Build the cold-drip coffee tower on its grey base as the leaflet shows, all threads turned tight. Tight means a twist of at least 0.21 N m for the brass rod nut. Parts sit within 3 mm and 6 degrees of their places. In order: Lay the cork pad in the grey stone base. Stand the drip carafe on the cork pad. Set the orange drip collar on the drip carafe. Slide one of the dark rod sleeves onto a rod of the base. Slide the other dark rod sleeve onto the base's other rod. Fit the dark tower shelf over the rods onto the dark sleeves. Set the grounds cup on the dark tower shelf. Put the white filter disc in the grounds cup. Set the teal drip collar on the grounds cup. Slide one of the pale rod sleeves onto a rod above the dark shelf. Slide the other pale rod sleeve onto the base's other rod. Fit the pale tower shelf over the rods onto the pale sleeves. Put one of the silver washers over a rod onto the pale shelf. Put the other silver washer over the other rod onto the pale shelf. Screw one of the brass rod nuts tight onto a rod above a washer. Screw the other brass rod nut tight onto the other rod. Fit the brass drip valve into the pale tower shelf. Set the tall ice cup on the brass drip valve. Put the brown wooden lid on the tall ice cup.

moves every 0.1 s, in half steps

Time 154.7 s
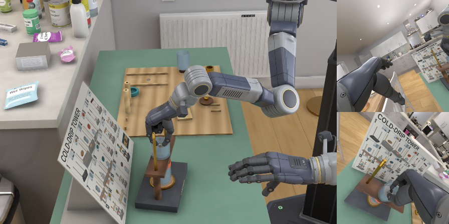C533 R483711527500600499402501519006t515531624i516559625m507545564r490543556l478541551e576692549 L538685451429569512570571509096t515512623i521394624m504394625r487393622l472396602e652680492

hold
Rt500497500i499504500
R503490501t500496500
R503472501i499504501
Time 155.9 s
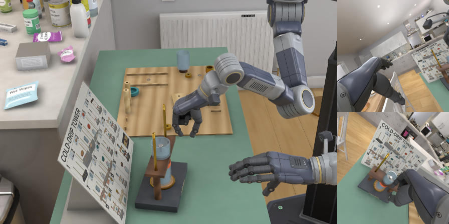C533 R504701523500600499402500519009t515531624i515564625m507545571r490540563l479539558e588693549 L538685451429569512570571509096t515512623i521394624m504394625r487393622l472396602e652680492

Rm499500502r500500502
Rr500500502
hold
Rm500499501r500501501
hold
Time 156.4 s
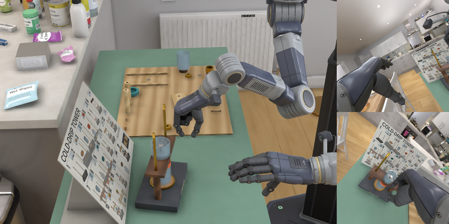C533 R504701523500600499402501519008t515531624i515564625m506544573r490540566l479539559e588693549 L538685451429569512570571509096t515512623i521394624m504394625r487393622l472396602e652680492

Rm500499501
hold
Rt500498501i500502501m500500502
Rt499490502i500512502m500501512
Rt499475502i502526502m499510532
Rt500465499i505533499m499539546
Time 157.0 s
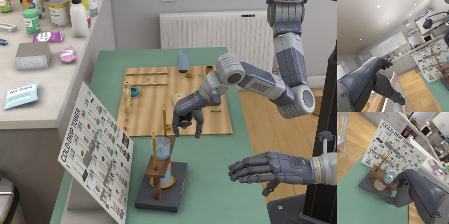C533 R504701523500600499402501519037t514514627i516583628m505548598r490540566l479539559e588693549 L538685451429569512570571509096t515512623i521394624m504394625r487393622l472396602e652680492

Rt501470497i506526497m498558536
Rt501480497i506516497m501550517
Ri504508498m502524502
Rm502509499
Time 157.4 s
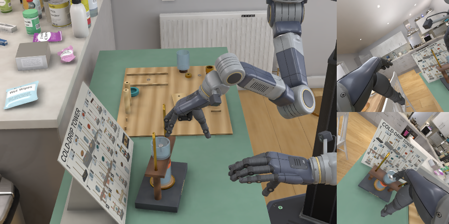C533 R504701523500600499402501519096t515488623i523606624m506603625r490540566l479539559e588693549 L538685451429569512570571509096t515512623i521394624m504394625r487393622l472396602e652680492

Rm501504500
R510500512t500508501i500489501m500491500
R523504528500498500500t500516501i500488501m500488500
R536508554500496500500i500487500m500488500
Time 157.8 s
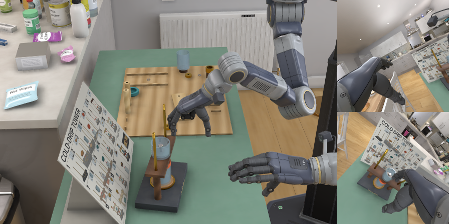C533 R508701527500600499402501518080t515499624i524595625m506595625r490540566l479539559e590695551 L538685451429569512570571509096t515512623i521394624m504394625r487393622l472396602e652680492

R540510580500496500500t500504500i500499500m500499500
R530512597500494500500t500508500i500495500m500495500r500500498l500500498
R512514605500494500500t500503500i500498500m500499500r500499500l500500501
R495514606502494499500t500507500i500496500m500497500r500500499l500500499
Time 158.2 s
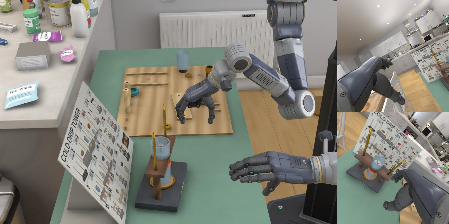C533 R512704548500600499401500513069t515506624i524590625m506591625r490540565l479539559e593704562 L538685451429569512570571508096t515512623i521394624m504394625r487393622l472396602e652680492

R483514606502492499500t500498500i500499500m500498500r500500501l500500501e485524534
R474514604500492500500e479516526
R468512604500492500500m500499500
R463512602500492500500
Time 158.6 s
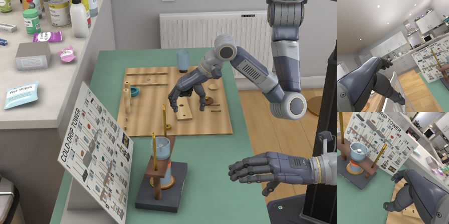C533 R506707571500600499400500507070t515505624i524589625m506589625r490540566l478539559e589709569 L538685451429569512570571509096t515512623i521394624m504394625r487393622l472396602e652680492

R458512599500494500500
R453510596502494499500
R450510595503494501500
R450510595501494502500
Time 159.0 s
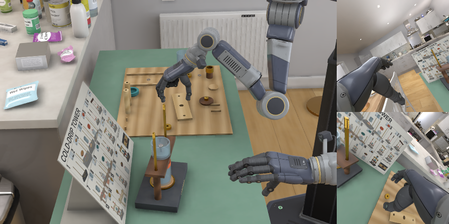C533 R495710592501600500400501502070t515505624i524589625m506589625r490540566l478539559e576708569 L538685451429569512570571509096t515512623i521394624m504394625r487393622l472396602e652680492

R453510596501494502500
R453510596501496502500
R451510597501496502500e419474517
R450510595501494502500e417472524
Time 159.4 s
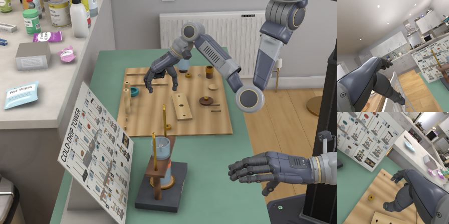C533 R484713613500600499400500498070t515505624i524589625m506589625r490540566l478539559e558703572 L538685451429569512570571508096t515512623i521394624m504394625r487393622l472396602e652680492

R452510595501494502500
R452510595501494502500
R452510595501494502500
R453510596503494501500
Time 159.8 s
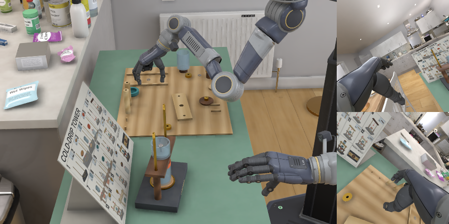C533 R472715634500600499400500493070t515505624i524589625m506589625r490540566l478539559e541697583 L537685451429569512570571508096t515512623i521394624m504394625r487393622l472396602e652680492

R452510595503496501500
R451510593500496500500e446460567
R451510593500494500500e451456572
R451516593503494501500e462460579
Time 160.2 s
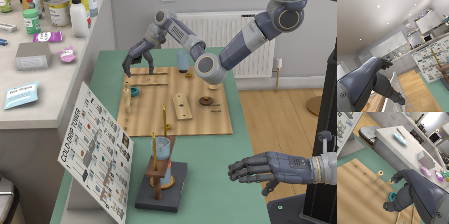C533 R461718655501600499401501488070t515505624i524589625m506589625r490540566l478539559e528688599 L537685451429569512570571508096t515512623i521394624m504394625r487393622l472396602e652680492

R455530590503494501500e473464582
R461544575501494502500
R472554557501496502500
R481560539
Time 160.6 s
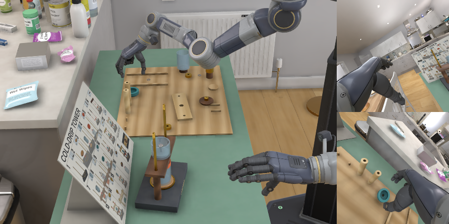C533 R453728670500600499401500484070t515505624i524589625m506589625r490540566l478539559e524682617 L537685451429569512570571508096t515512623i521394624m504394625r487393622l472396602e652680492

R486566523
R492566513
R497558505
R500540500
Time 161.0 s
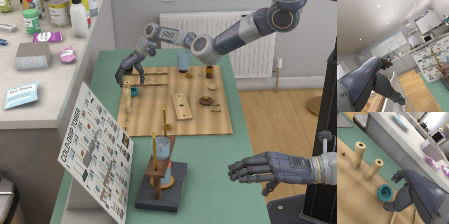C533 R451742673500600500401500484070t515505624i524589625m506589625r490540566l478539559e526682624 L537685451429569512570571509096t515512623i521394624m504394625r487393622l472396602e651680492

hold
R502502499
hold
hold
hold
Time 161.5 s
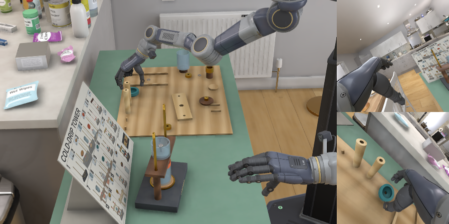C533 R451743673500600500401500485070t515505624i524589625m506589625r490540566l478539559e527683624 L537685451429569512570571509096t515512623i521394624m504394625r487393622l472396602e651680492

R504512499
R503526497
R504530499
R503526501
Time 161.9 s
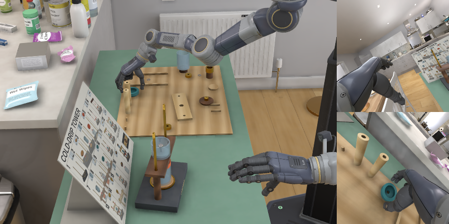C533 R451748673500600500401500485070t515505624i524589625m506589625r490540566l478539559e528683625 L537685451429569512570571508096t515512623i521394624m504394625r487393622l472396602e651680492

R504516499
R504504499
hold
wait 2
Rt500505500i500495500m500495500
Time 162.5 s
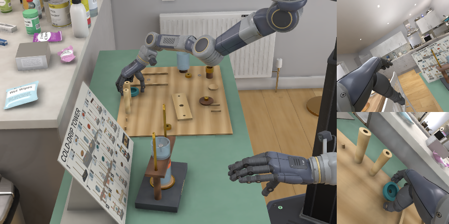C533 R451750673500600500401500484070t515505624i524589625m506589625r490540566l478539559e528684626 L537685451429569512570571509096t515512623i521394624m504394625r487393622l472396602e651680492

R501498502
Rt500505500i500495500m500495500
Rt500505500i500495500m500495500
Rt500505500i500495500m500495500
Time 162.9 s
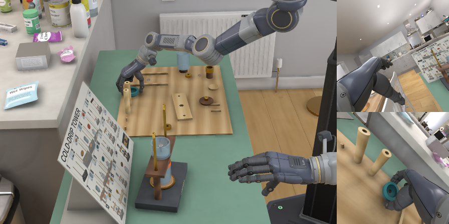C533 R451750673500600500401500485058t515510624i523583625m506583625r490540566l478539559e528683626 L537685451429569512570571508096t515512623i521394624m504394625r487393622l472396602e651680492

Ri500495500m500495500
Rt500499500i500495500m500495500
Rt500502500i500499500m500499500
Rt500508500i500499500m500499500r500500499l501500499
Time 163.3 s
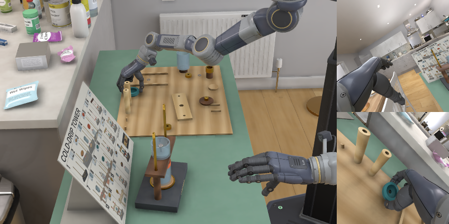C533 R451750673500600500401500485053t515510624i524579625m506579626r490540566l478539559e528683626 L537685451429569512570571509096t515512623i521394624m504394625r487393622l472396602e651680492

Rt500514499i500498500m500497499r500500497l501500497
Ri500496500
Rt501512498i499493499m500493498r500500497l501500497
Ri499492499r500500497l501501497
hold
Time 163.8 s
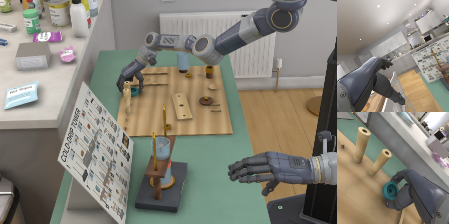C533 R451750673500600500401500485051t515513624i524579625m506580625r490540561l479540555e528683626 L537685451429569512570571509096t515512623i521394624m504394625r487393622l472396602e651680492

Rt501512499i499494499r500500497l500500498
Rl500500498
Rr500501497l500500498
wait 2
Ri500494500m500494499r499501499l500501499
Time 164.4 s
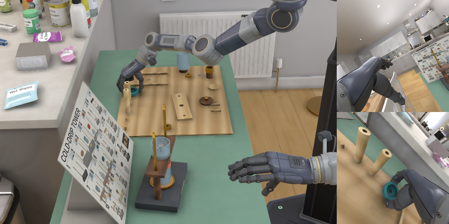C533 R451750673500600500401500485051t515513624i523579625m506579625r490541557l479540552e528683626 L537685451429569512570571508096t515512623i521394624m504394625r487393622l472396602e651680492

R503496501
R503492501
R503482501r500501499l500501499
R502466499
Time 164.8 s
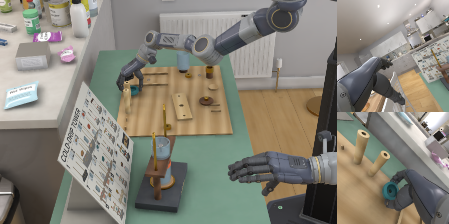C533 R451748673500600500401500485051t515513624i524579626m506579625r490542556l478541551e528683626 L537685451429569512570571508096t515512623i521394624m504394625r487393622l472396602e651680492

R504452499
R504448499
R502460499
R503480501
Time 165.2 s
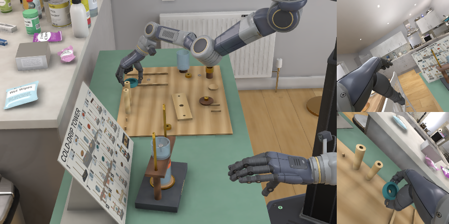C533 R451739673500600500401500485051t515513624i524579626m506579625r490542556l478542551e526683623 L537685451429569512570571509096t515512623i521394624m504394625r487393622l472396602e651680492

hold
hold
hold
R504474499t501511499r500501500e493492490
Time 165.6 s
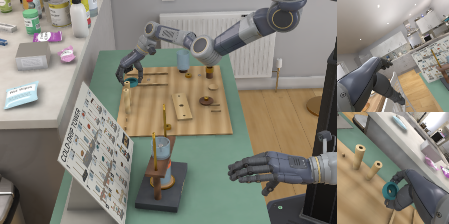C533 R451738673500600500401500485051t515513624i524579626m506579625r490542556l478542551e526682623 L537685451429569512570571508096t515512623i521394624m504394625r487393622l472396602e651680492

R506448494500502500500t501510499i499495499m500495499e488490476
R522432476500506500500
R540432454500506500500t501509500
R557446434500506500500m500496500
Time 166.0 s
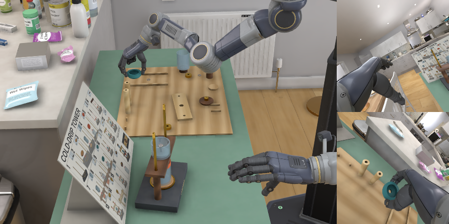C533 R457724666499600501401499488051t516513625i524579625m506579625r490543556l478542551e525684613 L537685451429569512570571509096t515512623i521394624m504394625r487393622l472396602e652680492

R566464423497506499500i499496500
R569474420497506499500t501509499l500500501
R570476422499506498500e541536422
R569474420499506498500e546532425
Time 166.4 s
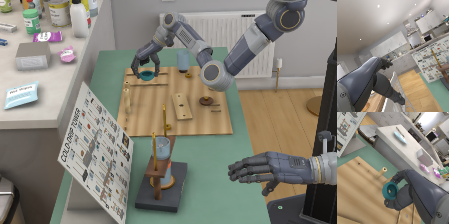C533 R471718648499600501400499493051t516513625i523579625m506580626r490543556l478542551e533693595 L537685451429569512570571508096t515512623i521394624m504394625r487393622l472396602e652680492

R569474418497506499500t500508499e553532433
R568476416497504499500r500500501e557532440
R563476413499504498500e562530443
R558478411499506498500e567528448
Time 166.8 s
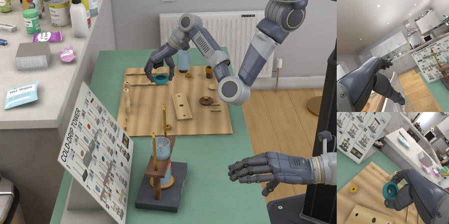C533 R485713629499600501400499497052t516513624i523579625m506580626r490543557l478542552e546700581 L537685451429569512570571509096t515512623i521394624m504394625r487393622l472396602e651680492

R556478409497506499500e572524455
R551478407497506499500e575522460
R547480404499506498500e577518465
R542482401499506498500
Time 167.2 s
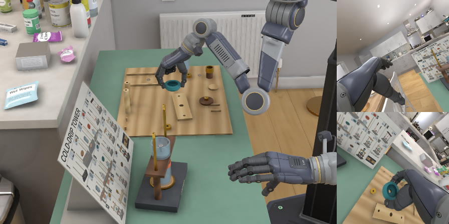C533 R495708608499600501400499502052t516513624i523579625m506580626r490543557l478542552e563705572 L537685451429569512570571508096t515512623i521394624m504394625r487393622l472396602e651680492

R538482400499506498500
R534484399499506498500
R531484398499506498500
R527484397498506501500
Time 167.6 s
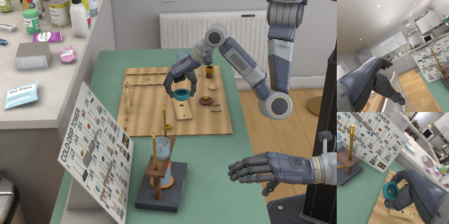C533 R502705586500600501400500507052t516513624i523579625m506580626r490543557l478542552e578708569 L538685451429569512570571508096t515512623i521394624m504394625r487393622l472396602e651680492

R522486397498506501500
R520488395499504498500
R517488394499504498500t499508499i500496499
R515488395500506500500e527478466
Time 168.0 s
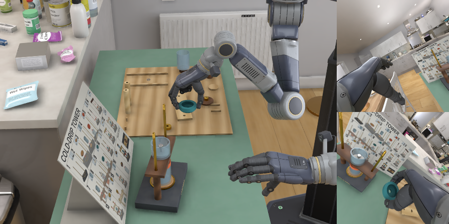C533 R506702562500600500401500511052t515513624i523579625m506580626r490543557l478542552e586706565 L538685451429569512570571509096t515512623i521394624m504394625r487393622l472396602e651680492

R516488397500506500500e524474463
R516486397498504501500
R516488397498504501500
R512488396500506500500
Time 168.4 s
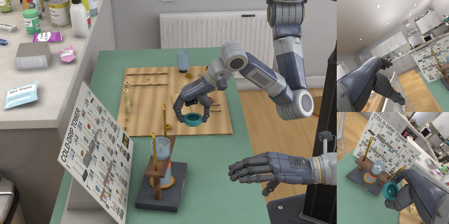C533 R509700539500600500401500516052t515513624i524579625m506580626r490543557l478542552e590700557 L538685451429569512570571509096t515512623i521394624m504394625r487393622l472396602e652680492

R502490399500506500500
R477496419498504501500
R448502447498504501500
R429508480
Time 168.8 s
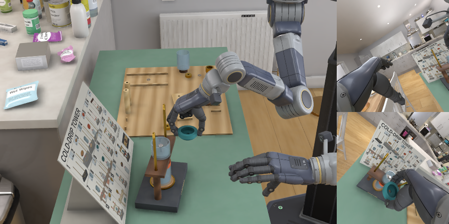C533 R502699523500600500402499519052t515513624i524579625m506580626r490543557l478542552e587693549 L538685451429569512570571509096t515512623i521394624m504394625r487393622l472396602e652680492

R423512507
R426512517
R434512518
R452514515e472488496
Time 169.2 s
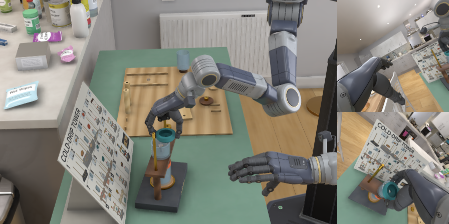C533 R487703525500600500402500519052t515513624i524579625m506580626r490543557l478542552e577690547 L538685451429569512570571508096t515512623i521394624m504394625r487393622l472396602e652680492

R469514510
R487506504
Rt501508500i500496500
hold
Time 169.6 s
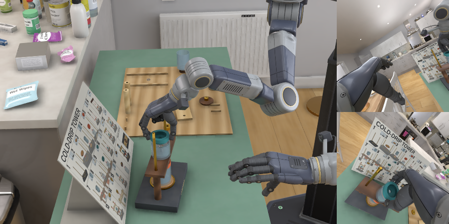C533 R484704526500600500402500519052t515513624i524579625m506580626r490543557l478542552e575689547 L538685451429569512570571509096t515512623i521394624m504394625r487393622l472396602e652680492

hold
hold
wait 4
R501504504503500497500
R501508504
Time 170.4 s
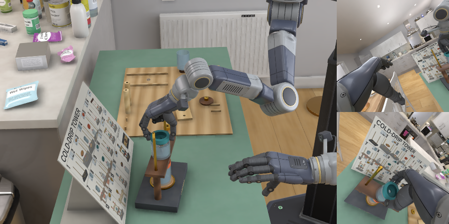C533 R484705526501600501402501519052t515513625i524579625m506580626r490543557l478542552e575689547 L538685451429569512570571509096t515512623i521394624m504394625r487393622l472396602e652680492

R501508504504500499500
R503508503
R503508501
R503508501
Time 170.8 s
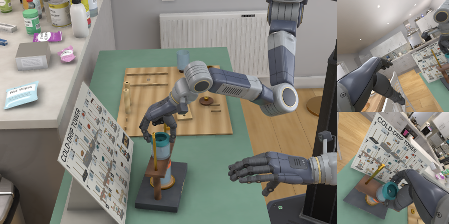C533 R484707526501600503402501519052t515513625i524579625m506580626r490543557l478542552e575689548 L538685451429569512570571509096t515512623i521394624m504394625r487393622l472396602e652680492

R501508502t502509499i499496500
R501506502
hold
R503500501
hold
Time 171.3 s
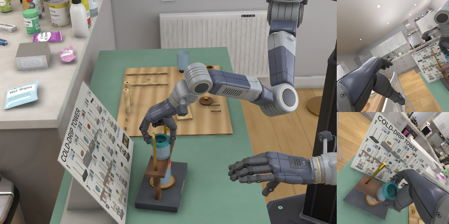C533 R484708527501600502402500519051t516513624i524579625m506580626r490543557l478542552e575690548 L538685451429569512570571509096t515512623i521394624m504394625r487393622l472396602e652680492

hold
Rt500508500
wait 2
Rt500504500i500498500m500498500
Rt500500499i500501500m500499500
Rt500499500i500502500m500502500
Rt500497500i500503500m500503500
Rt500496500i500504500m500504500
Rt500494500i500507500m500507500r500500502l500500501
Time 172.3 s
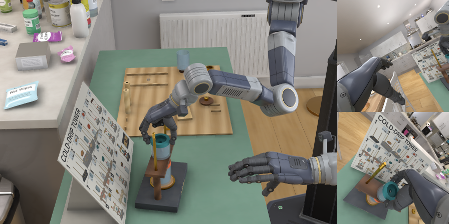C533 R484708526501600503402501519058t516510625i524583625m506583626r490543557l478542552e575690548 L538685451429569512570571509096t515512623i521394624m504394625r487393622l472396602e652680492

Rt499495500r500498504l501498503
Rt499497500r500500504l501497504
Rr500498505l501498505
Rr500499504l500500503
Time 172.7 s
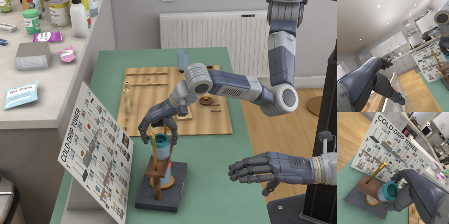C533 R484708527501600503402501519068t515505625i524588625m506588626r490542562l479539556e575690548 L538685451429569512570571509096t515512623i521394624m504394625r487393622l472396602e652680492

R501486502r500498503l500501503
R503464501r500500502l500500502
R503438503
R503414501r500500501
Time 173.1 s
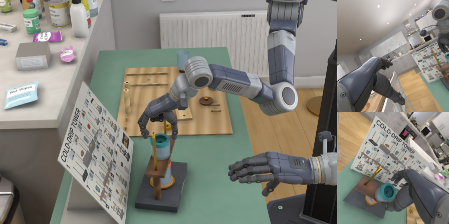C533 R484701527501600502402500519068t515505625i524588625m506588626r490540565l478539559e573687546 L538685451429569512570571509096t515512623i521394624m504394625r487393622l472396602e652680492

R501400502
R501396504
R495416525500498500500
R484454557500494500500e477478494
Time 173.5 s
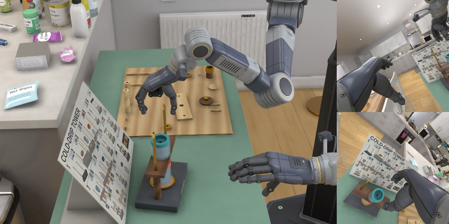C533 R483680528501600502402500519068t515505625i524588625m506588626r490540566l478539559e568676541 L538685451429569512570571509096t515512623i521394624m504394625r487393622l472396602e652680492

R476490583500492500500
R473516594498492501500
R471530597498492501500
R471532597500492500500
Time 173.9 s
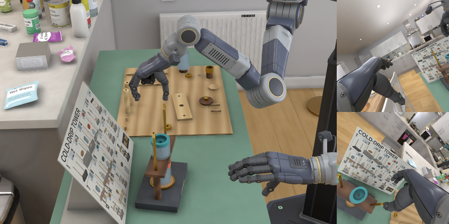C533 R477682548501600502401501512068t515505625i524588625m506588626r490540566l478539559e563679544 L538685451429569512570571508096t515512623i521394624m504394625r487393622l472396602e652680492

R471530597500492500500
R473530596500492500500
R473530594500492500500
R473530594501492502500e465510528
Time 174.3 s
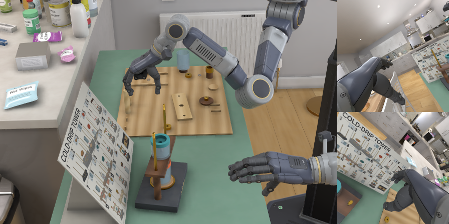C533 R471689568501600502400501506068t515505625i524588625m506588626r490540566l478539559e555683551 L538685451429569512570571509096t515512623i521394624m504394625r487393622l472396602e652680492

R473530596499492503500e463506530
R473530596498492501500
R473530594500492500500
R475532594500492500500
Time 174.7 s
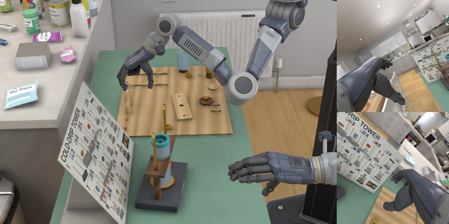C533 R464696589501600501400501499068t515505625i524588625m506588626r490540566l478539559e546684559 L537685451429569512570571508096t515512623i521394624m504394625r487393622l472396602e652680492

R475530594499492503500
R473530594499492503500
R473530596500492500500
R473530596500492500500e454490554
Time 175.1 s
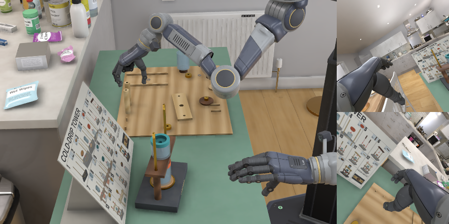C533 R458704610501600501400501493068t515505625i524588625m506588626r490540566l478539559e536684571 L537685451429569512570571509096t515512623i521394624m504394625r487393622l472396602e652680492

R473528594499492503500
R474528592499492503500
R479534586501492502500
R481544573501492502500
